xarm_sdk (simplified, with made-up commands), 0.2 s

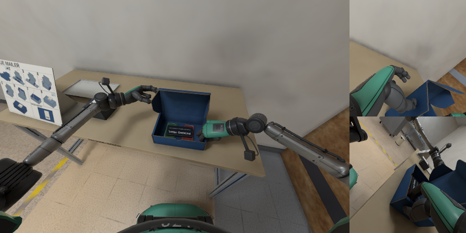R 407 -135 850, 23 8 -97, 15 98 12, 3, tips 14 39 123, 22 56 125, 5 57 124, -10 43 56, -22 41 51. L 570 100 966, -18 -96 -21, -98 19 -3, 54, tips 15 -15 124, 24 -85 126, 6 -82 125, -10 -40 66, -21 -39 59. Base. Head 0 42. Camera 127 1 1315, 67 1 -74, 1 -100 0
right.set_servo_cartesian([406.7, -134.7, 850.2, 173.2, 12.2, 170.0])
right.set_gripper_position(28)
right.move_thumb(14.1, 38.5, 123.4)
right.move_index(22.1, 56.3, 125.2)
right.move_middle(4.6, 56.9, 124.3)
right.move_ring(-10.1, 43.0, 55.7)
right.move_little(-22.0, 41.5, 50.7)
left.set_servo_cartesian([570.3, 99.7, 966.5, -172.7, -77.5, -108.2])
left.set_gripper_position(477)
left.move_thumb(14.7, -14.5, 124.2)
left.move_index(24.1, -84.6, 125.7)
left.move_middle(6.4, -82.2, 125.2)
left.move_ring(-10.2, -40.1, 65.5)
left.move_little(-21.0, -39.1, 59.1)
base.move(0.0, 0.0, 0.0)
head.move(0.4, 41.8)

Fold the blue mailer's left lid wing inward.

right.set_servo_cartesian([406.8, -134.9, 843.1, 173.3, 11.8, 170.1])
right.set_gripper_position(0)
right.move_thumb(18.3, 71.5, 106.4)
right.move_index(19.5, 35.3, 115.2)
right.move_middle(4.7, 40.7, 115.2)
right.move_ring(-10.4, 42.4, 56.0)
right.move_little(-21.4, 41.0, 51.0)
left.set_servo_cartesian([566.0, 84.3, 965.9, -173.0, -77.6, -117.7])
left.set_gripper_position(514)
left.move_thumb(15.0, -10.3, 124.3)
left.move_index(23.6, -82.9, 125.7)
left.move_middle(6.4, -83.4, 125.2)
left.move_ring(-10.3, -40.2, 66.4)
left.move_little(-21.0, -39.3, 59.5)
base.move(0.0, 0.1, 0.0)
